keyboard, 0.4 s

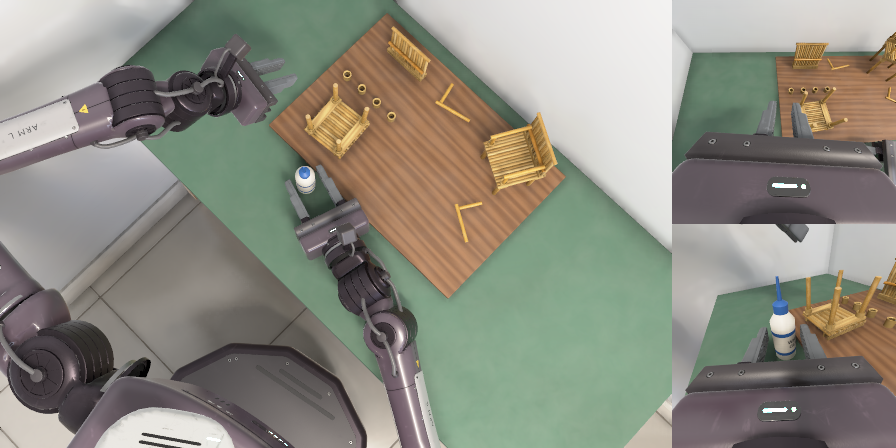R -43 1291 330, -44 18 88, 89 0 45, 46. L -78 1183 474, 62 64 46, 60 -1 -80, 22. Base. Camera 1330, 0 98 20, 100 0 0

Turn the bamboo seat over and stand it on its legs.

R> d10 r4 s19
